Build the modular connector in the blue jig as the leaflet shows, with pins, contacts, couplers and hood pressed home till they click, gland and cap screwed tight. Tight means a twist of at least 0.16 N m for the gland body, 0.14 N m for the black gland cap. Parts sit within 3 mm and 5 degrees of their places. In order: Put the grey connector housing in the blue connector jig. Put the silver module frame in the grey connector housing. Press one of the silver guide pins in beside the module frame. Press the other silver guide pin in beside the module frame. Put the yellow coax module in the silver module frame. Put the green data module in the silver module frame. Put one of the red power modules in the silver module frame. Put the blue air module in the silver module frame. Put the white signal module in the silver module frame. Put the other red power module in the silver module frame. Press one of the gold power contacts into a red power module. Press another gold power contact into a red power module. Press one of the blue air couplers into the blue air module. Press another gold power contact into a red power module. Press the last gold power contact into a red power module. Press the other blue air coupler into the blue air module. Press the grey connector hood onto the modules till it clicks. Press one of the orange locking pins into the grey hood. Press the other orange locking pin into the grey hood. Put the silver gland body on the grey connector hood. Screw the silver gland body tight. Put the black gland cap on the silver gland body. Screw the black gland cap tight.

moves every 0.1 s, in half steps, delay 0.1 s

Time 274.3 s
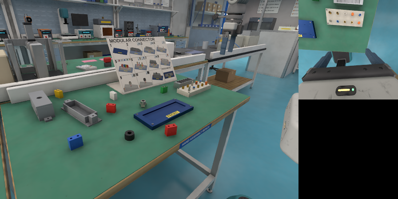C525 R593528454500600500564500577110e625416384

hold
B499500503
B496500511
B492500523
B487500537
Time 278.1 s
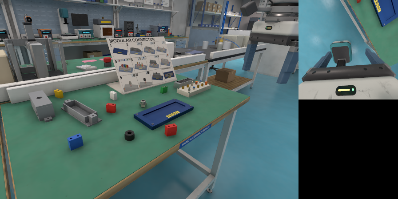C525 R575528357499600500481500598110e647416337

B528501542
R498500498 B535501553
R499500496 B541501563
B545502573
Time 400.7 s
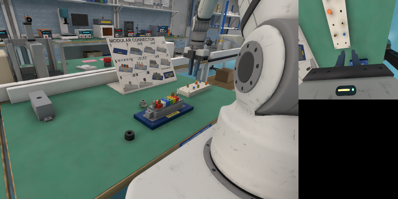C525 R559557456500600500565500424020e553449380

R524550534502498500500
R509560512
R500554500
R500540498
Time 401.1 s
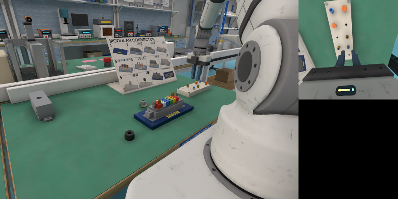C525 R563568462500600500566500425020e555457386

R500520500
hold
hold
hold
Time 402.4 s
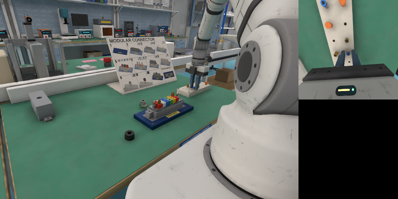C525 R563578462500600501566501425020e555462389

hold
hold
hold
hold
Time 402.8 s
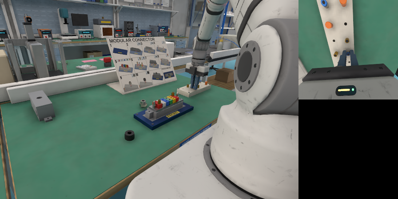C525 R563578462500600501567501425011e555462389

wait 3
R500488500
R500478500
R500468498
R500462498
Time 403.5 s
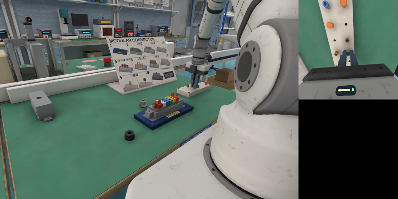C525 R563574462500600501567501425010e555460387

R500442500
R500424498
R491412486
R479418468
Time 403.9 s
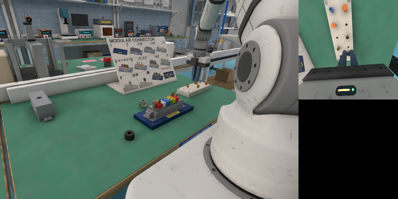C525 R563562461500600501567501425010e554451382

R459442441
R444470420
R436488409
R436496409
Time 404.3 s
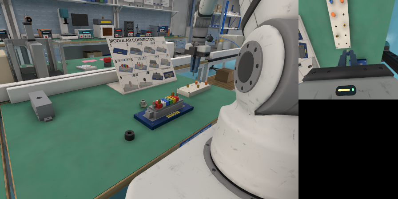C525 R552552446500600501567501425010e548438371

R438498409
R438500409
R438498409
R438500409
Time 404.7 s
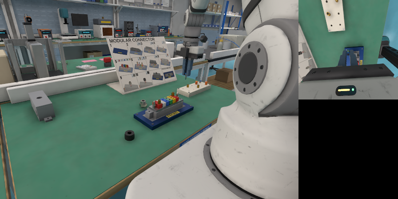C525 R540552429500600501567501425010e542429360

R438500409
R438500411
R441504416
R447512421
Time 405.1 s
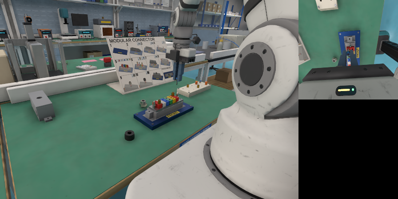C525 R527552411500600501567501425010e537423349

R456530438
R468542456
R485544479
R496534493500500500500
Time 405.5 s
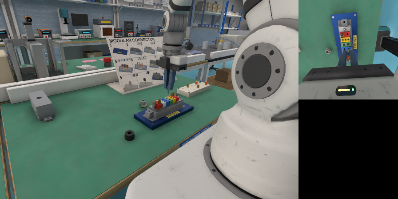C525 R519559399500600501567501425010e532424349

R500520500
R500506500
hold
hold
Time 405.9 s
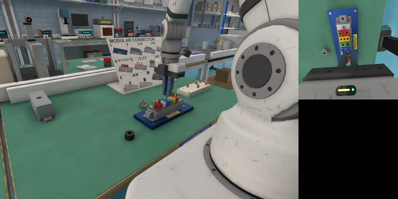C525 R519562399500600501567501425010e532425351

R500500500
R500504500
R500506500
R500508500
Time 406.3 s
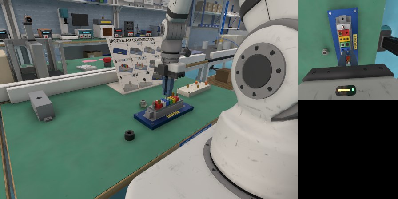C525 R519563399500600501567501425010e532425352

R500508500
R500506500
R500506500
hold
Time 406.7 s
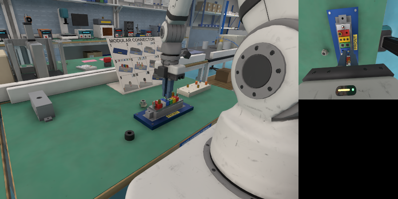C525 R519564399500600501567501425010e531426353

hold
hold
R500506500
R500514500
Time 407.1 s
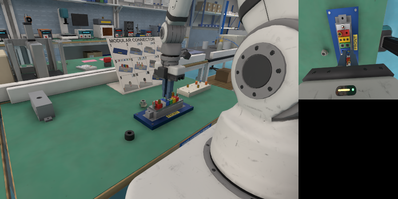C525 R519565399500600501567501425010e531426354

R500518500
R502518500
R502516500
R500516500
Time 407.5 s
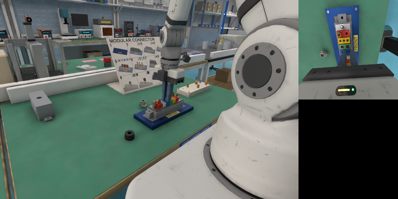C525 R519568399500600501567501425010e530428356

hold
hold
R500510500
R500504500500500500510
R500504500500500500507
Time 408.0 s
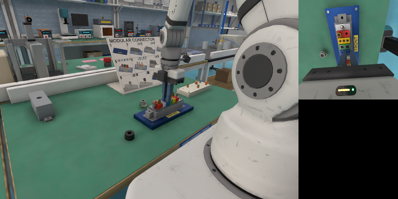C525 R519568399500600501567501425016e530428356

hold
hold
R500496500
R500488500
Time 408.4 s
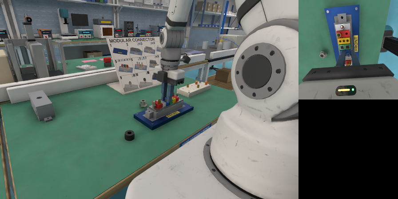C525 R519568399500600501567501425017e530428356

R500478500
R500466500
R505458505500500500503
R523456530500496500500
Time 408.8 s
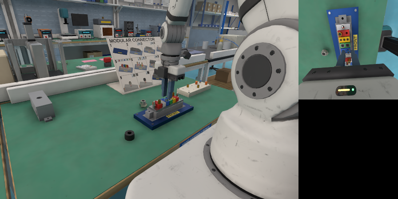C525 R519562400500600501567501425020e532425351

R543462558498492500500
R557476578498488500500
R563488587500488500500
R566496588500488500500
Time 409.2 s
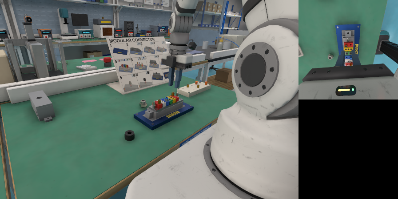C525 R530556414499600500572501430020e538426355

R568500590500488500500
R566502590502486500500
R566500590502486498500
R566500588502488498500
